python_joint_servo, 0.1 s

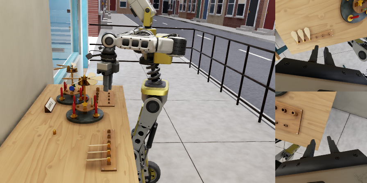R joints 86 80 -100 126 -100 67 4, 359 -289 152, 15 14 -98, 69 -73 0, 40. L joints 82 130 -77 116 -81 93 -28, 154 545 265, 2 -1 -100, -25 -97 1, 20. Torso joints 467. Base. Camera -89 1555 610, 10 -94 -33, -99 -13 5
right.servo_j([1.507, 1.394, -1.751, 2.201, -1.741, 1.177, 0.071])
right.gripper.move(0.040)
left.servo_j([1.424, 2.274, -1.339, 2.024, -1.417, 1.619, -0.482])
left.gripper.move(0.020)
torso.move(0.467)
base.move(0.000, 0.000, 0.000)

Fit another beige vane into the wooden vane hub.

right.servo_j([1.510, 1.395, -1.749, 2.202, -1.738, 1.181, 0.071])
left.servo_j([1.420, 2.276, -1.429, 1.837, -1.461, 1.555, -0.541])
torso.move(0.466)
